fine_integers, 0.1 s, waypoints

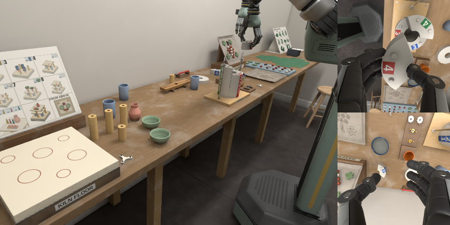R 501 -370 352, 0 0 -100, 0 100 0, 49, tips 0 -35 144, 23 33 146, 0 33 146, -23 33 146. L 392 -56 326, -4 -2 -100, 97 -23 -4, 35, tips 0 26 144, 23 -23 146, 0 -26 147, -23 -23 146. Base. Camera 170 1339 536, 40 -81 -44, -89 -46 5
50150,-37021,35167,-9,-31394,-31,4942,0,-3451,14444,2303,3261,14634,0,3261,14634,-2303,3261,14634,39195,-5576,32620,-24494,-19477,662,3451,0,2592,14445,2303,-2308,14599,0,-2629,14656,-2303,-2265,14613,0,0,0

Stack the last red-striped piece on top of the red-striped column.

50136,-37037,35168,-7,-31405,-14,5048,0,-3462,14518,2303,3245,14659,0,3245,14659,-2303,3245,14659,39564,-4981,31456,-24478,-19498,597,1950,0,989,13942,2303,-1549,14394,0,-1333,14264,-2303,-1379,14390,-8,-37,0
